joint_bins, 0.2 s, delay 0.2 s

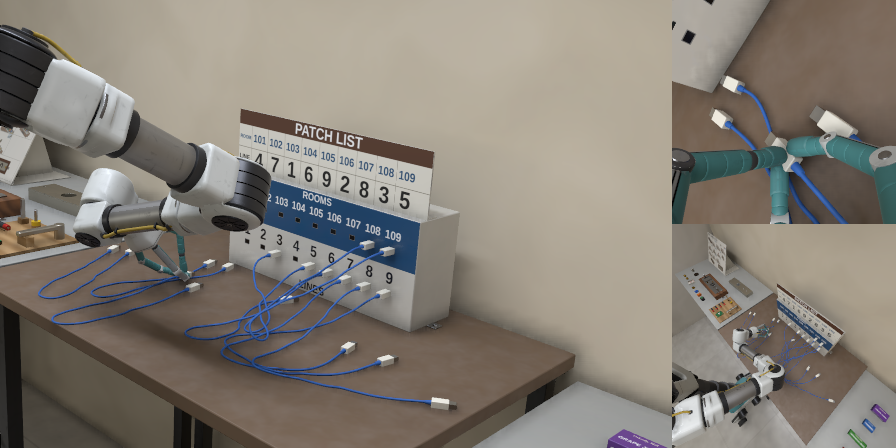R joints 63 14 -111 105 10 -79 -76, 563 122 25, 70 12 -71, -70 -12 -71, 5, tips 0 -4 196, 11 3 198, -11 2 198. Torso joints 454. Base. Camera -512 -1253 646, 72 64 -28, 68 -73 7

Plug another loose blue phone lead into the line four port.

138 136 138 144 138 117 124 13 128 128 128 128 128 128 128 128 128 128 128 128 128
